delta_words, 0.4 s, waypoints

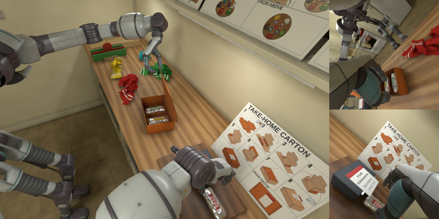R 187 657 273, 5 99 -12, 88 1 47, 72, tips 22 12 153, 30 104 155, 6 105 154. L -41 572 924, 37 87 -32, 77 -9 64, 32, tips 21 -32 153, 30 -84 154, 6 -85 155. Base. Camera 1659, 1 70 71, 100 -2 0

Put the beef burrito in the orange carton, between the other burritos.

R right 14 near 18 cw 4 tipright 1 open 1t500500500i500500500m500500500 L up 1 tipaway 0 close 1t500499500m500500500 B500500500
